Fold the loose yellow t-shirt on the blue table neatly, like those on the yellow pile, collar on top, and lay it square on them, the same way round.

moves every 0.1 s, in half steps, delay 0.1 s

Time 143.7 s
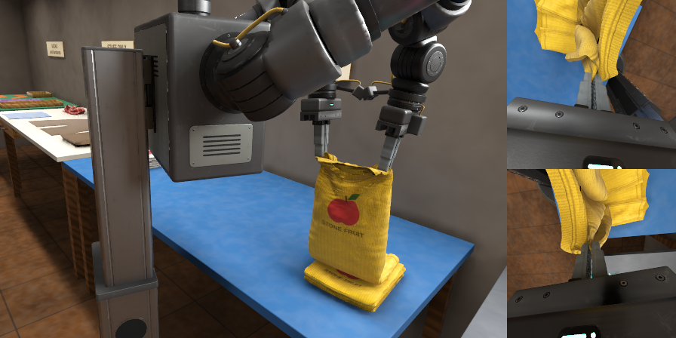C517 R569551423487599503563506577005e580454365 L541552447506599488437494423004e526457512

R487550475490500508500 L485550476490500508500
R490552479488500510500 L490552481488500510500
R494552489488500510500 L494552489488500510500
R501550504488500510500 L503548503485500511500
R511544517485500511500 L511544517485500511500
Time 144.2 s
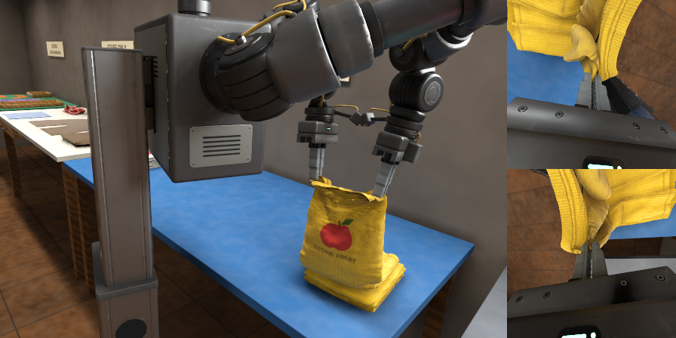C517 R567564419480598494562518576005e587465368 L538564442499598479438483424004e531470512

R521534527485500511500 L518536529485500511500
R525528534488500510500e518538557 L525530536488500510500
R527522537490500508500e515536552 L527522537490500508500
R523520534492500507500 L525520534492500509500
R524518530492500507500 L524516530492500507500
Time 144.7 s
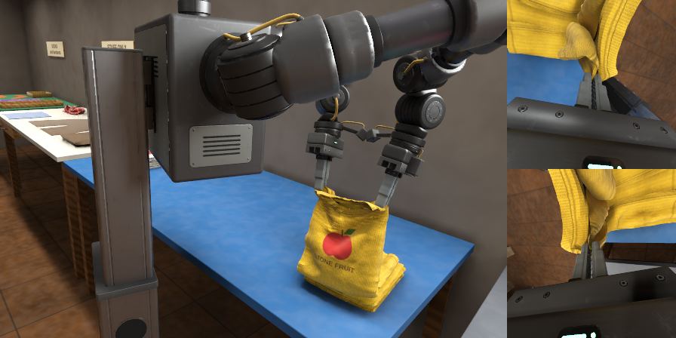C517 R572572426471594484560531574005e592474382 L544572449490595469440470426003e533482525

R521518527493500505500 L521516527492498507500
R514510519495500503500 L513510517
R504504509 L504504509498500502500
hold
hold
